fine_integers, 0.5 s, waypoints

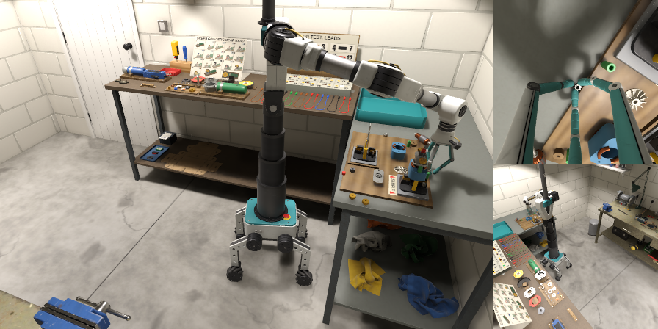R 691 -224 853, 0 0 -100, -96 28 0, 11, tips 0 -11 199, 11 5 200, -12 5 200. Base. Camera 22 -1445 1658, -9 83 -54, 100 9 -2
69122,-22361,85264,18867,-25077,5,1099,0,-1076,19937,1134,455,19983,-1180,469,19988,0,0,0

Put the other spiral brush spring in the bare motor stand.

69807,-22620,85427,18863,-25074,6,0,0,-1095,19963,520,718,19908,-446,619,19831,-16,10,0
